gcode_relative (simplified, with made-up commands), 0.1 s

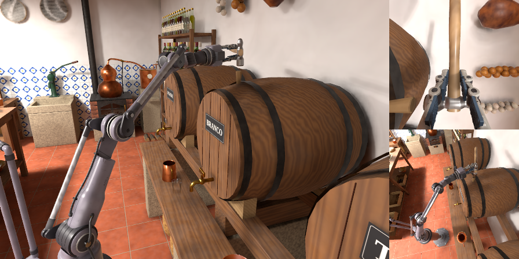R 692 -206 804, 87 -49 11, -9 7 99, 23. Camera -354 -525 830, 85 41 -32, 44 -90 0

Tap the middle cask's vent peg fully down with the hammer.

G91 G1 X-1.5 Y1.3 Z8.3 A-1.4 B-1.5 C0.0 S0.2
